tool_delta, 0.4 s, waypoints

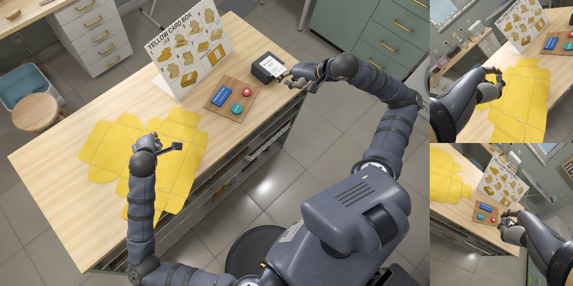R 266 818 602, 0 100 0, -66 0 75, 0, tips 33 78 94, 29 110 121, 6 40 64, -10 37 58, -22 37 54. L -204 902 404, 12 99 8, 40 3 -92, 0, tips 33 -78 95, 29 -110 121, 6 -40 64, -10 -38 59, -22 -37 55. Base. Camera 2025, -1 90 44, 100 1 0

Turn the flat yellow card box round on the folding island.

R500500500t500501500i500501500m500500500r500500500l500500500 L360527560508496507500t500500501i500500500m500500500r500500500l500500500 B500500500
